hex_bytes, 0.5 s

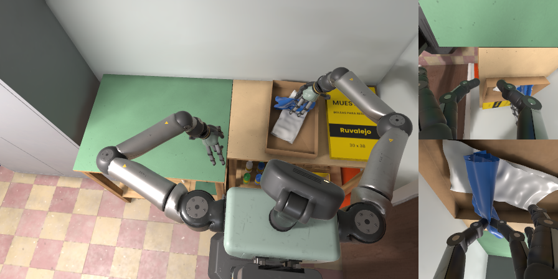R 356 1203 779, -38 90 23, -19 17 -97, 0, tips 0 -9 146, 23 78 145, 0 8 149, -23 77 145. L -22 1177 547, 43 89 13, 9 -18 98, 30, tips 0 25 145, 23 -102 129, 0 -23 147, -23 -102 129. Base. Camera 2150, -6 90 43, 100 6 0

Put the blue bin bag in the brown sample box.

8A2ABD94C71F80286DFFF800800800800800800800800800800800800800800800800800800C2E800800800800800800800800800800800800800800800
